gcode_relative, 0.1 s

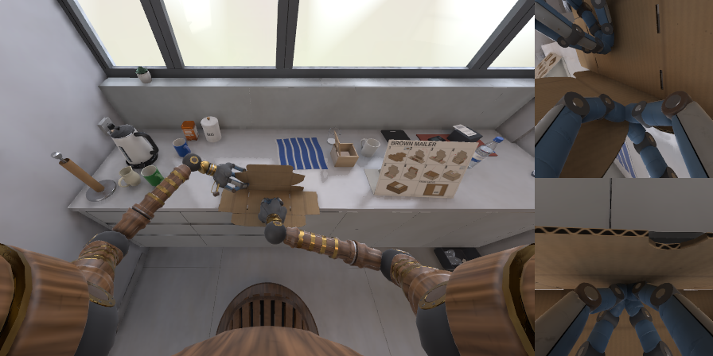R 579 -18 20, 79 3 -61, 40 72 56, 0, tips 0 -5 178, 8 5 179, -2 12 181, -11 3 180. L 664 107 79, 2 -82 -58, -55 47 -69, 2, tips 0 12 172, 11 2 170, -1 -10 170, -11 0 171. Base. Head 0 52. Camera 108 2 827, 62 0 -78, 0 -100 0

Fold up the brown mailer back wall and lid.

T2 G91 G1 X-5.7 Y0.2 Z-2.4 A1.2 B-3.2 C-2.5 S0.0
T2 M100 (middle) -1.0 -0.2 0.6
